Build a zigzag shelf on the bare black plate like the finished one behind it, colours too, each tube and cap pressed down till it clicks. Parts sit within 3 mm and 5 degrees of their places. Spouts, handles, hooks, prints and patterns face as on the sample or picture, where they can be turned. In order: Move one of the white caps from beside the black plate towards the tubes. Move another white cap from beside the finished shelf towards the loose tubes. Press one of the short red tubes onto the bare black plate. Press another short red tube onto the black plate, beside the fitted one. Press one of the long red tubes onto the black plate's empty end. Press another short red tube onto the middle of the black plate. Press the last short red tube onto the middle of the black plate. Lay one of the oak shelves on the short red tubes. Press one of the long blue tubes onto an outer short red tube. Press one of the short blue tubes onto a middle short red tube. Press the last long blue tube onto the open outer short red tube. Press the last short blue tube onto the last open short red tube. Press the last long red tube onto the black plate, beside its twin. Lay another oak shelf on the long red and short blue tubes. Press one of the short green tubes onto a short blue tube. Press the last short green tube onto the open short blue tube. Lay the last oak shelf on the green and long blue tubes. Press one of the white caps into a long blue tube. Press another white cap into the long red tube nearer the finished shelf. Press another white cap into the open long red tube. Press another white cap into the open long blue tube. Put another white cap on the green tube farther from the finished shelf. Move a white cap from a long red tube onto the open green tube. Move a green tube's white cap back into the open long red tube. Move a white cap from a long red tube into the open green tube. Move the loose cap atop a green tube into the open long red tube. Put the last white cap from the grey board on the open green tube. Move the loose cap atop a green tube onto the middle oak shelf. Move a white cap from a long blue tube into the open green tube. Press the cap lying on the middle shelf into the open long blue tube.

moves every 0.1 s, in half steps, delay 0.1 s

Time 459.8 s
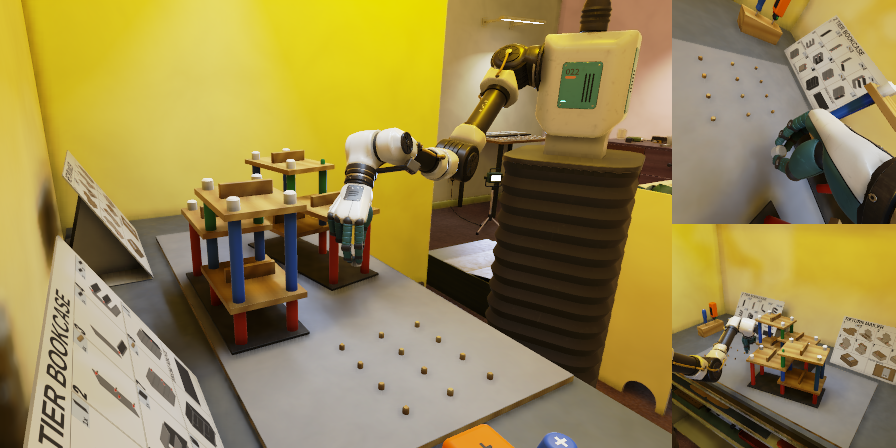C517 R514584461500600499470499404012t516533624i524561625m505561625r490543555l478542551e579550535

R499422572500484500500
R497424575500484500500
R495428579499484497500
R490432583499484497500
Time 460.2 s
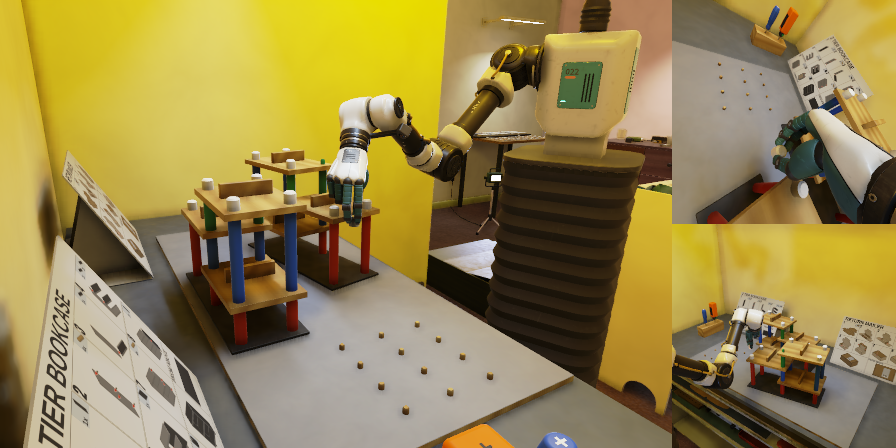C517 R513568476499600499481499402012t516533624i524561625m505561625r490543555l478542551e572551547

R481440587501484498500
R476448589503486499500
R471452589501486498500
R471456591501486498500
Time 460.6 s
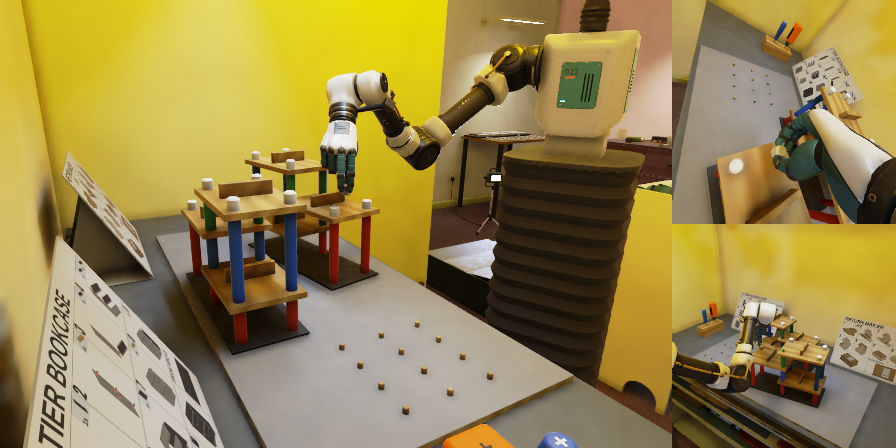C517 R508556495500600499492499400012t516533624i524561625m505561625r490543555l478542551e561546565

R470458592500488500500
R470458592500488500500
R471460591501488498500
R473464590501490498500
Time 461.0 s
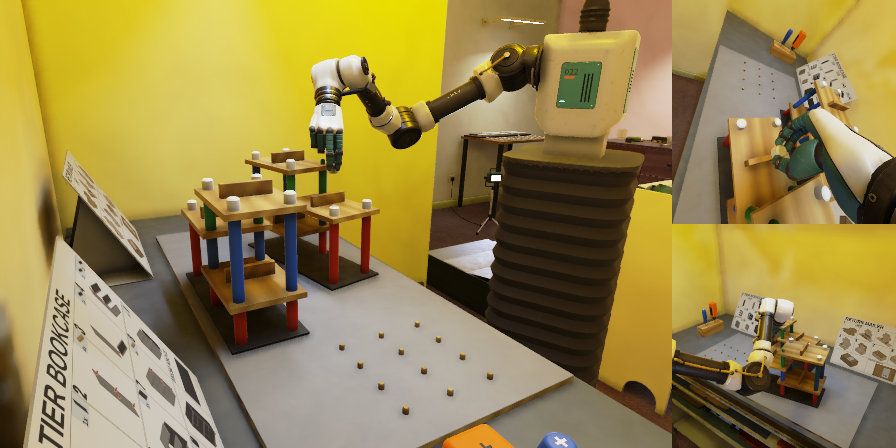C517 R501548514500600500502500400012t516533624i524561625m505561625r490543555l478542551e552534586

R476470580501492498500
R482476569501494498500
R488484548501494498500
R493490530
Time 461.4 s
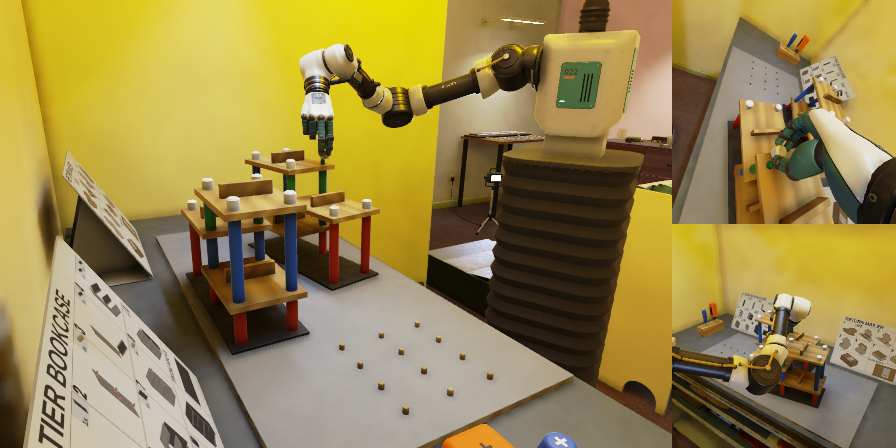C517 R496543531501600500508500400012t515533624i524561625m505561625r490543555l478542551e549520601

R499494511
R501496503
hold
hold
hold
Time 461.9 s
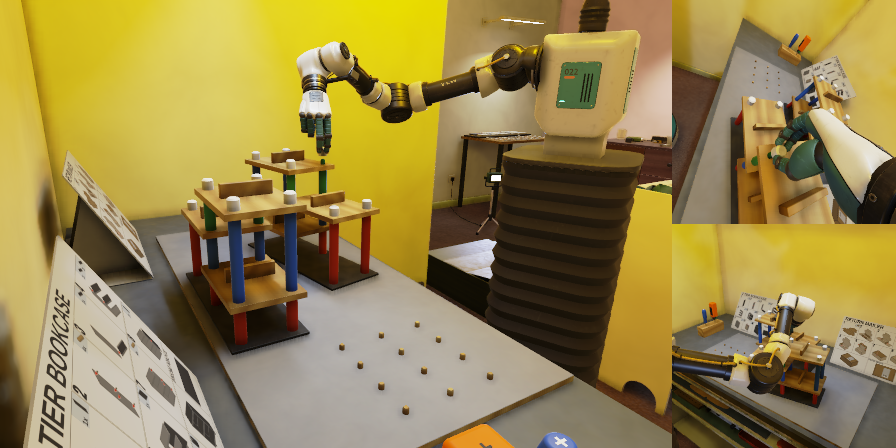C517 R495542533502600501509501400012t516533624i524561625m505561625r490543555l478542551e549517604

hold
hold
R503498499
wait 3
R504498497504500502500
R504500497508500502500
R505500496509498500500
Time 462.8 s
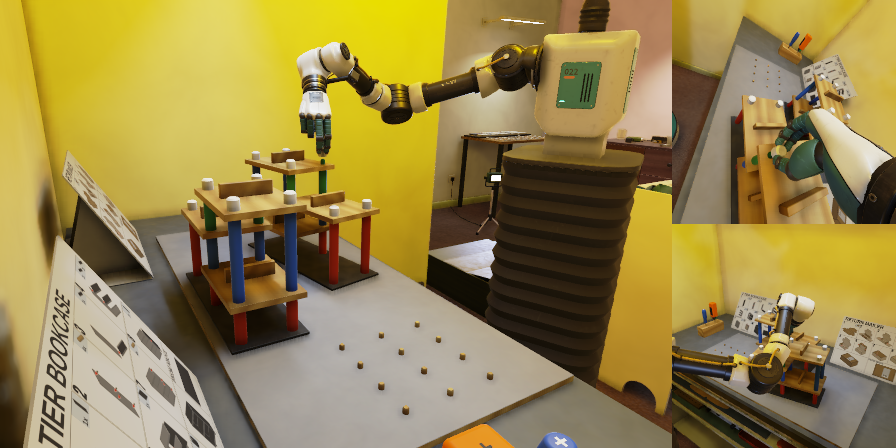C517 R495543533501600502509502400012t516533624i524561625m505561625r490543555l478542551e549518603

R504502497509498500500
R504508497
R504512500503500499500
R504514502
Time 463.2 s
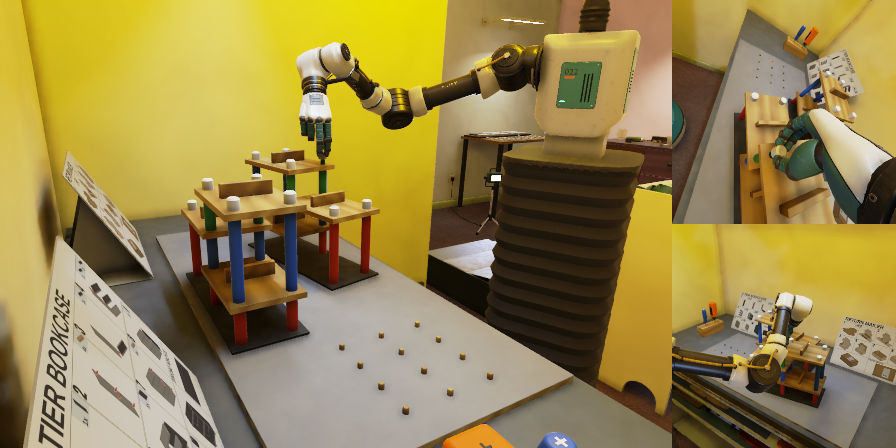C517 R495545533501600507510507401012t516533624i524561625m505561625r490543555l478542551e549521598

R504512502
R503508499
R503500499
Rt501524491
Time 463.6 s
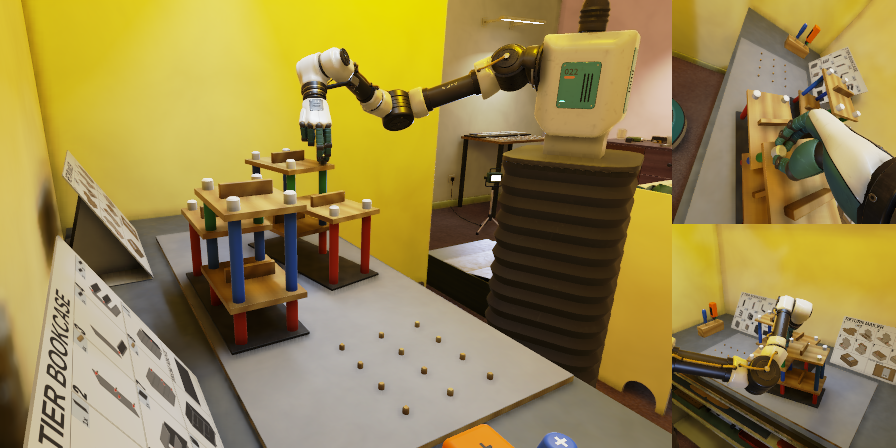C517 R495547533502600508510507401012t516533624i524561625m505561625r490543555l478542551e549522599

hold
Rt500518493i498490496m500491496
R504498500t500506498i499497499m500497499
Rt501499500i500501500m500501500
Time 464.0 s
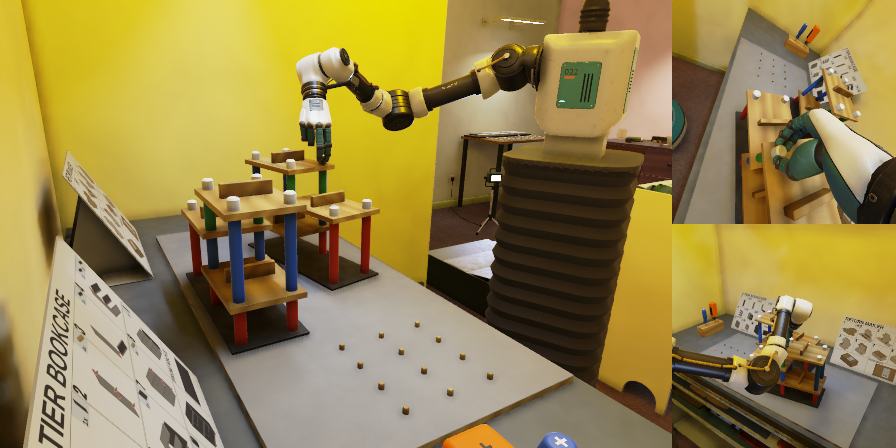C517 R495547533502600508510507401012t515533624i524560625m505561625r490543555l478542551e549522598

R503498499t501497500i500504500m500503500
R502496501497500501500t501496500i500505500m500504500
R502486501492500503500
R504478502486500504500t500505500i500497500m501495500r500497511l501497509
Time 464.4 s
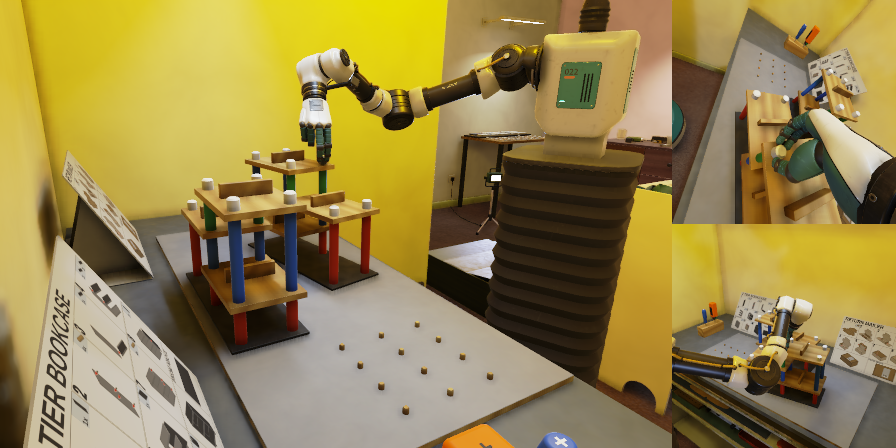C517 R495547533501600506510506401021t515529624i523565625m505564625r490543555l478542551e549522599

R504478505489500503500t499505500i500497500m501495500
R503486506t499505500i500496500m501495500
Rt500504500i500496500m500495500r500500502
Rt500504500m500495500
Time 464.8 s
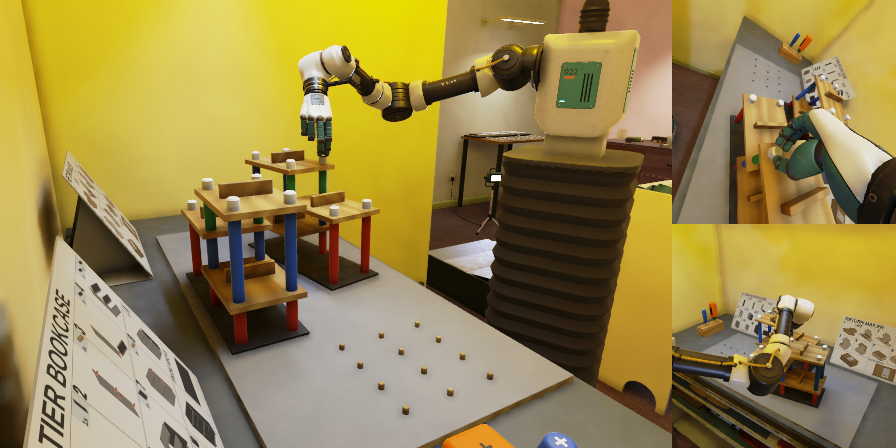C517 R495544534499600500509500400012t515534624i524562625m506559625r490540566l479539560e549517606

Rt500504500i500496500m500499500
Rt500504500i500496500
R504502502t500504500i500496500
R504508502t500504500i500496500m500501500
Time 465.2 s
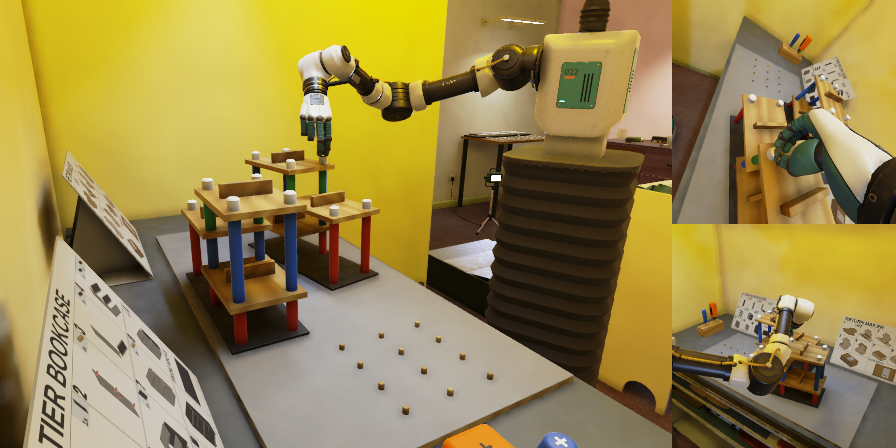C517 R495544534500600500509500400003t515538624i524557625m506558625r490540566l479539560e549517606

R504516502t500504500i500496500
R504526502t500505498i499498499m500496499
R502534501t501506497i499497498r500500498l500501498
R502542501m500496499
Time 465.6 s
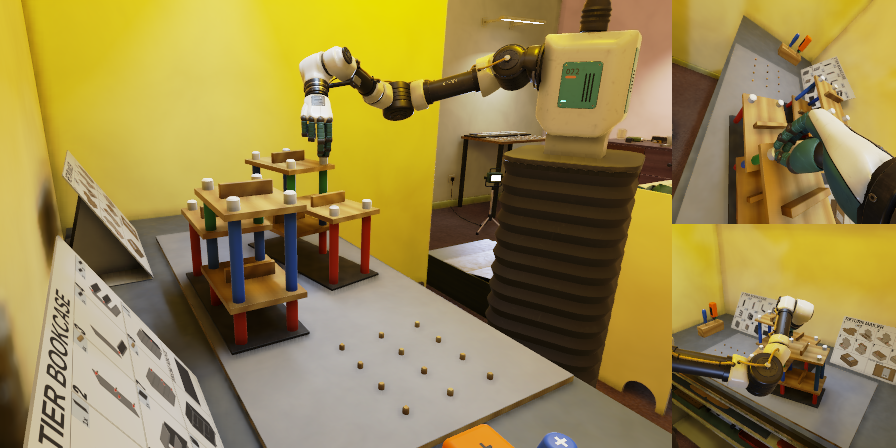C517 R495545534498600499509499400001t515540624i524555625m506558625r490540566l479539560e550516606

R500542500r500500498
Rl500500499
hold
R499538502i499498500r500500499
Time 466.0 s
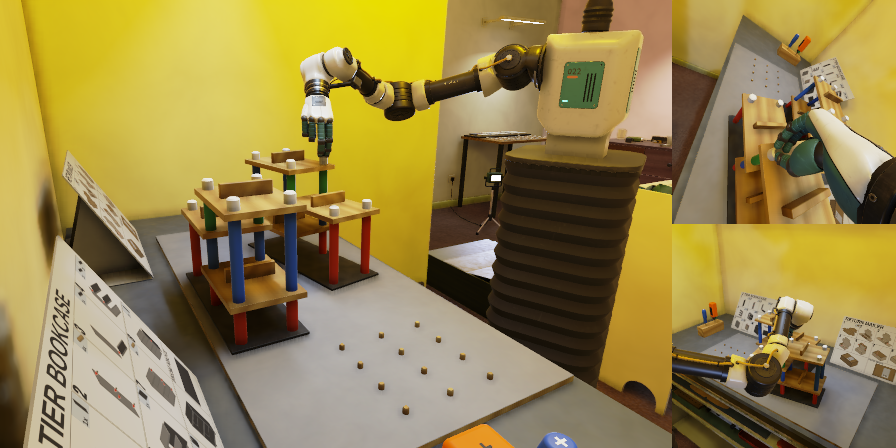C517 R495545533498600499509499400002t514539624i524555625m506557624r490540564l478539558e550517606

R499526502t501503499i499501500m500499500r500501500
R500510500t501495501i500507501m500505501r500500502l501500501
R501502498t501489501i501510501m500508501l500500502
R503494495t501487501i500510500m500508501l500500502
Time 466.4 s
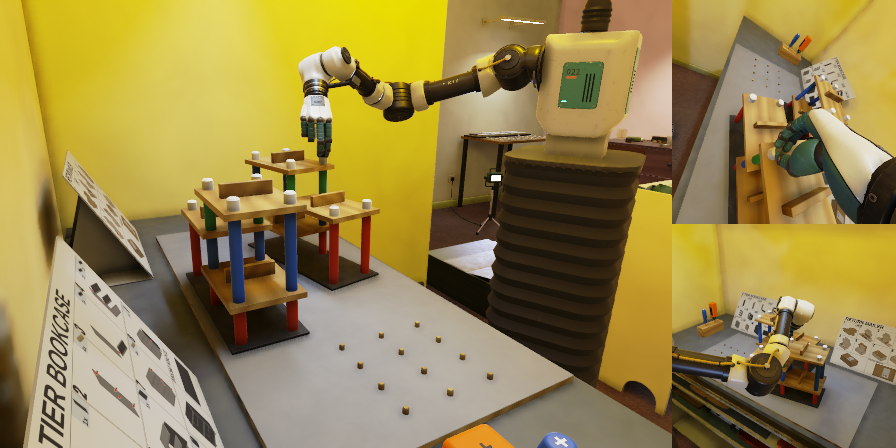C517 R494545534499600500510500400005t515539623i524559625m506560625r490540564l479539558e550517606

Rt500488500i500507500r500500501
Rt500496500
Ri500500501
R505498498t500501500i500499500
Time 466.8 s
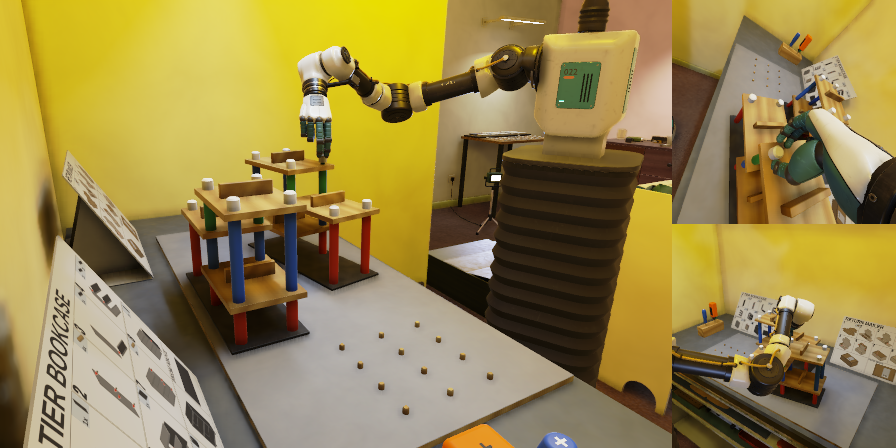C517 R495545533500600500509500400026t515526624i524568625m506567625r490540566l478539559e549517605

R503504499t500501500
R502510501
hold
R503500499
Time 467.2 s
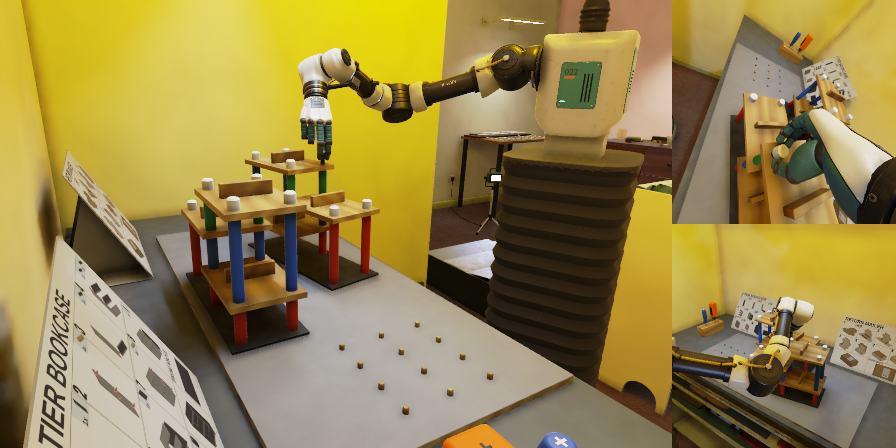C517 R495547533500600500510501400024t515527624i524567625m506567625r490540566l478539559e550518605

hold
hold
R503504499
R503510499t500505500i500495500m500495500
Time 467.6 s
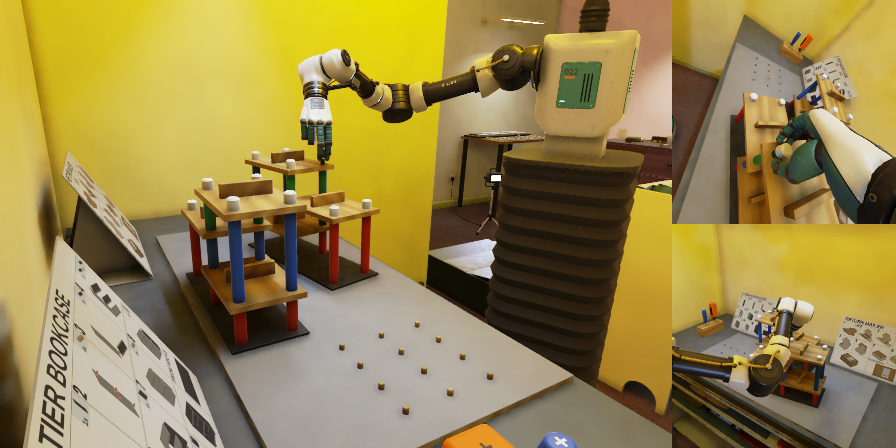C517 R495547533500600500510500400024t515527624i524567625m506567625r490540566l478539559e550518605

R503508499
R503502499t500505500i500495500m500495500
Rt500504500i500495500m500495500
Rt500502500i500498500m500498500
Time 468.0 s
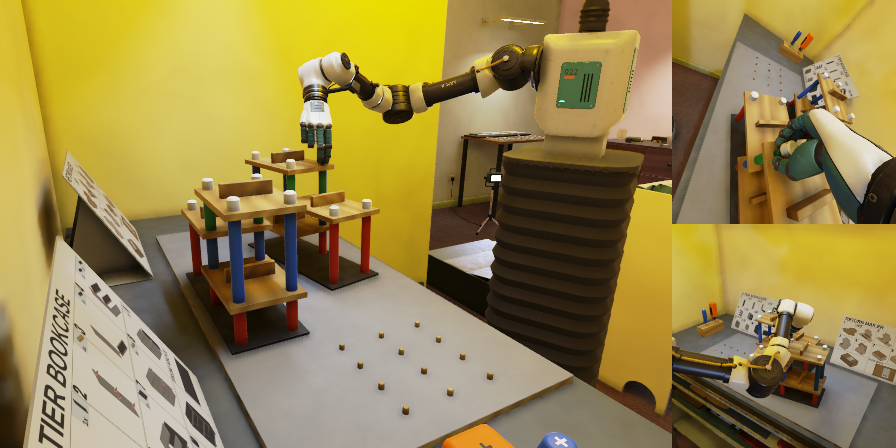C517 R495549533500600500510500400014t515532624i524561625m506561625r490540566l478539559e550518605

Rt500508498i499496499m500496499r500500499l501500499
Rt500502500i500499500m500499500r500500501l501500500
Rt500508498i499496499m500496499r500500499l500500499
Rt500504498i500498499m500498499r500500498l500500498
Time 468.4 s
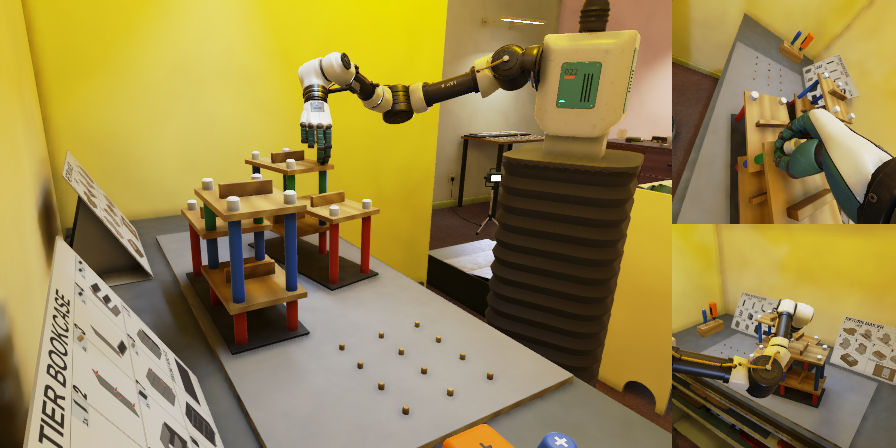C517 R495549533500600500509500400006t515536624i523558625m506558625r490540566l479539559e550518605

R503494499t500499500i500501500m500501500r499500500l500500501
R503492499r500500501
Rt500500501i500501500m501500500l500500501
Rt500506498i500497499m500497499r500500498l500500498
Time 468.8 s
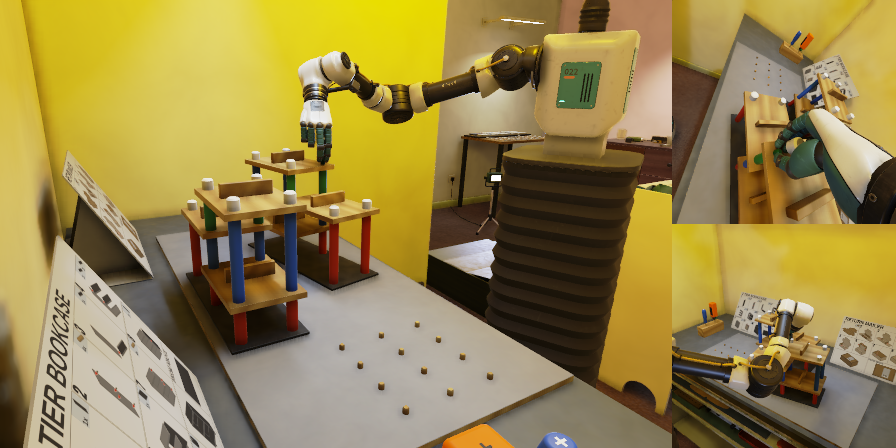C517 R495548533500600500509500400006t515536624i523558625m506558625r490540566l479539560e550518605

Rt501508498m500496499r500500497
Rt500498501i500501501m500501501r500500501l500500501
Rt500491501i500507501m500507501
R503492499t499481501i500513501m500516501
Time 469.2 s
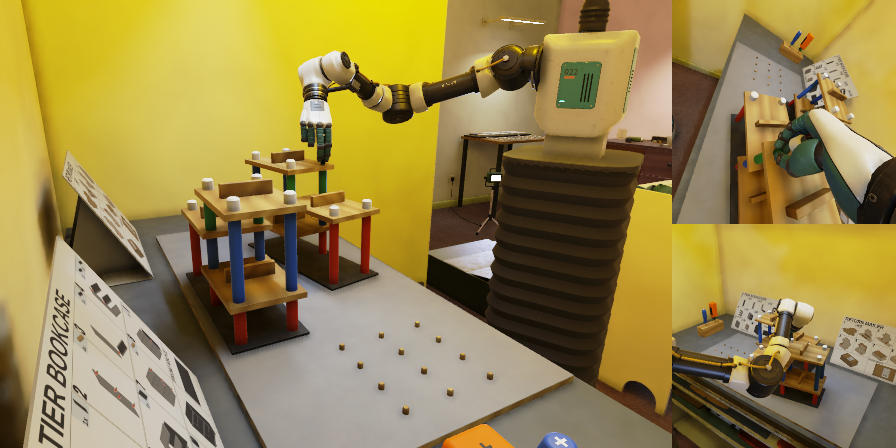C517 R495548533500600500509500400003t515538624i523557625m506556625r490540565l478539559e550518605

R503486499t500486500m500512500
R503482499t500493500
R503482499m500501500
R504482500t500501500
